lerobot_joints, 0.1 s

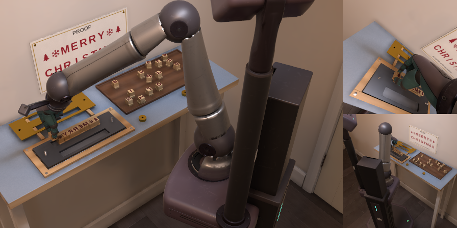R joints 0 20 26 104 -45 45 77, 526 124 60, -11 5 -99, 90 -41 -12, 5, tips 15 33 124, 16 61 125, 7 45 62, -10 42 56, -22 42 51. Torso joints 567. Base. Camera -205 874 1013, 31 -68 -66, -90 -43 2
{"j1.pos": 0.4, "j2.pos": 19.7, "j3.pos": 26.1, "j4.pos": 104.1, "j5.pos": -45.1, "j6.pos": 45.3, "j7.pos": 76.5, "grip.pos": 5, "thumb_x.pos": 15.3, "thumb_y.pos": 33.2, "thumb_z.pos": 123.9, "index_x.pos": 15.5, "index_y.pos": 60.9, "index_z.pos": 125.2, "middle_x.pos": 6.8, "middle_y.pos": 45.4, "middle_z.pos": 62.4, "ring_x.pos": -10.0, "ring_y.pos": 42.4, "ring_z.pos": 56.2, "little_x.pos": -21.9, "little_y.pos": 41.9, "little_z.pos": 51.1, "t1.pos": 566.9, "forward.pos": 0.0, "left.pos": 0.0, "turn_left.pos": 0.0}

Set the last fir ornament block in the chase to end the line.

{"j1.pos": -1.7, "j2.pos": 20.6, "j3.pos": 24.6, "j4.pos": 105.4, "j5.pos": -48.6, "j6.pos": 44.4, "j7.pos": 81.1, "grip.pos": 0, "thumb_x.pos": 16.4, "thumb_y.pos": 46.3, "thumb_z.pos": 119.8, "index_x.pos": 17.7, "index_y.pos": 47.2, "index_z.pos": 120.8, "middle_x.pos": 6.8, "middle_y.pos": 45.4, "middle_z.pos": 62.3, "ring_x.pos": -10.5, "ring_y.pos": 41.9, "ring_z.pos": 56.7, "little_x.pos": -21.5, "little_y.pos": 41.9, "little_z.pos": 51.3, "t1.pos": 566.9, "forward.pos": 0.0, "left.pos": 0.1, "turn_left.pos": 0.0}
